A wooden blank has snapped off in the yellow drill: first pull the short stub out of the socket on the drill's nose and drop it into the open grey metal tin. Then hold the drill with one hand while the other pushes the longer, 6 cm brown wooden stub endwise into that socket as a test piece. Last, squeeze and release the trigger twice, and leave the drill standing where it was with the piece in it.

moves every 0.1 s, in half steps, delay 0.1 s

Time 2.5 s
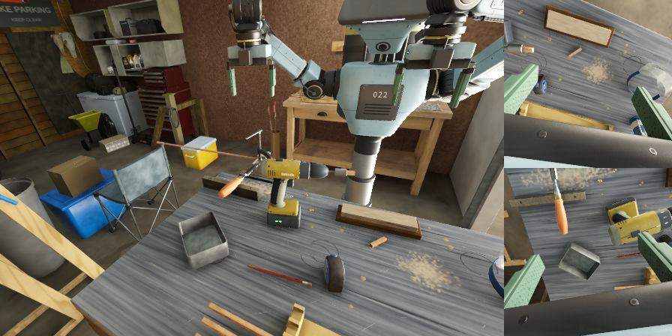C530 R499541431500600500594500465110e504501504 L601545392500600500594500466110e673505404

hold
R500496500 L500496500
R500484500e500484500 L500484500e500484500
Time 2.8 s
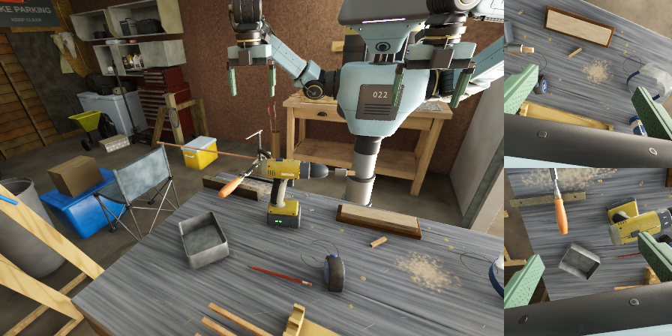C530 R499541431500600500594500465110e504501504 L601545392500600500594500466110e673505404

R500468500e500466500 L500468500e500466500
R500454500e500456500 L500454500e500456500
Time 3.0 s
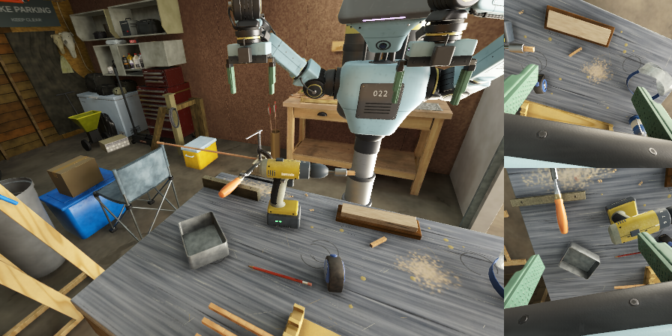C530 R499538431500600500594500465110e504500504 L601542392500600500594500466110e673504404

R500448500e503454498 L501448502e498454501
R500450500e503456498 L500450500e497456502
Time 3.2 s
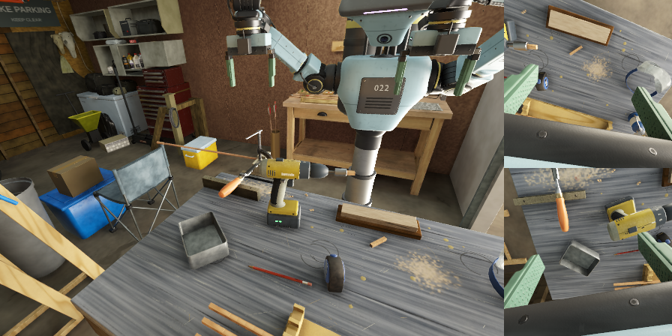C530 R499533431500600500594500465110e504495503 L601537392500600500594500466110e673499404

R500456500e502458499 L500456500e498458501
R500462500e498460501 L500462500e500460500
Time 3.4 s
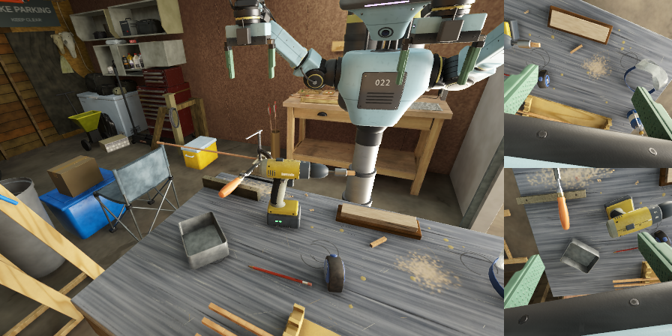C530 R499527431500600500594500465110e505490503 L601531392500600500594500465110e673494404

R500462500e498460501 L500462500e500460500
R500460500e500460500 L500460500e500460500
